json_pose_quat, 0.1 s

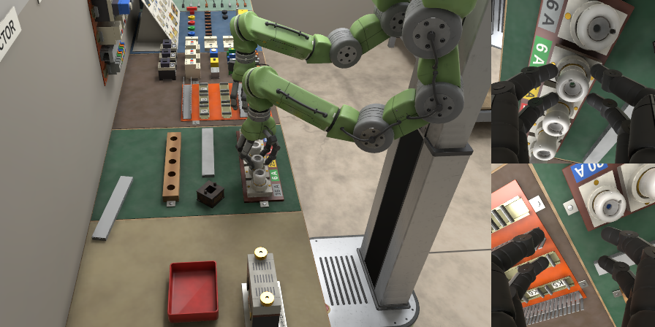R 430 -198 113, 0 0 -100, 39 92 0, 60, tips 19 -38 147, 18 38 147, -18 38 147, -18 -38 147. L 413 53 74, 0 0 -100, 94 33 0, 34, tips 19 26 146, 18 -24 146, -18 -24 146, -18 24 147. Base. Camera 549 1083 927, -8 -76 -64, -100 8 2
{"right": {"position": [0.430, -0.198, 0.113], "rotation": [0.002, -0.201, -0.980, 0.002], "gripper": 0.060, "thumb": [0.019, -0.038, 0.147], "index": [0.018, 0.038, 0.147], "middle": [-0.018, 0.038, 0.147], "ring": [-0.018, -0.038, 0.147]}, "left": {"position": [0.413, 0.053, 0.074], "rotation": [0.001, -0.579, -0.816, 0.000], "gripper": 0.034, "thumb": [0.019, 0.026, 0.146], "index": [0.018, -0.024, 0.146], "middle": [-0.018, -0.024, 0.146], "ring": [-0.018, 0.024, 0.147]}, "base": [0.000, 0.000, 0.000]}

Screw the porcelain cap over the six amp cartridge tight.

{"left": {"position": [0.413, 0.053, 0.080], "rotation": [0.002, -0.442, -0.897, 0.000], "gripper": 0.033, "thumb": [0.019, 0.024, 0.146], "middle": [-0.018, -0.025, 0.146], "ring": [-0.018, 0.025, 0.147]}}
